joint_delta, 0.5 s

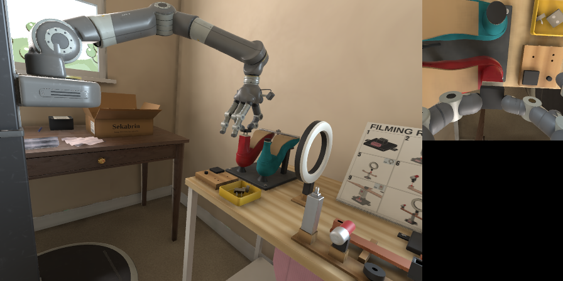R joints -1 62 -59 80 31 81 98, 609 -346 189, 0 0 -100, -100 8 0, 24, tips 0 -26 158, 30 95 176, 0 21 160, -30 95 176. Torso joints 779. Base. Camera -63 -826 312, 69 69 -22, 72 -69 8

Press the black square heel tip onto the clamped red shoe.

R501507504502509490501485t500509496i500500500m500486494r500500500 B500500500
